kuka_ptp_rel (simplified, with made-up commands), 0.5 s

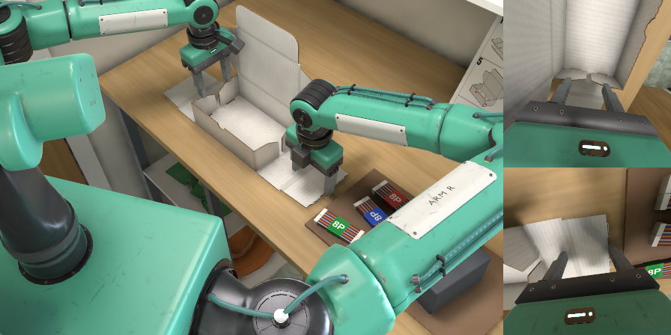R joints 96 39 -110 110 88 -71 100, 535 -153 16, 2 4 -100, -49 -87 -5, 81. L joints 97 24 -104 76 99 -79 -69, 693 119 77, 1 -1 -100, -87 49 -2, 61. Torso joints 549. Base. Camera -168 -352 909, 59 28 -76, 33 -94 -9

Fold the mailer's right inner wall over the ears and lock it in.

R: PTP_REL {A1 2.10, A2 -0.70, A3 2.16, A4 -0.29, A5 2.91, A6 -2.66, A7 -0.20}
R: GRIP(79.8)
L: PTP_REL {A1 0.04, A2 0.09, A3 0.03, A4 0.07, A5 0.00, A6 -0.04, A7 -0.02}
L: GRIP(61.6)
